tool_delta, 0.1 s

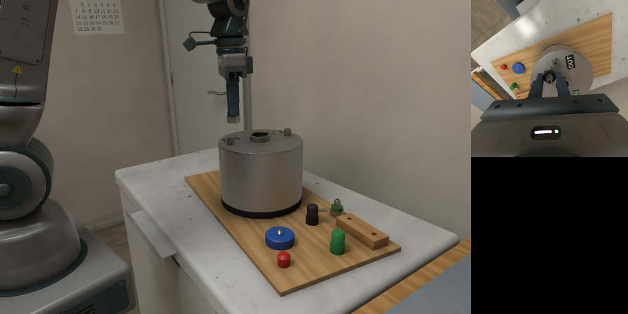R -11 149 761, 0 100 0, -16 0 99, 25. Camera 416, -1 33 94, 100 4 0

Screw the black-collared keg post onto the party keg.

R507516522499500495475
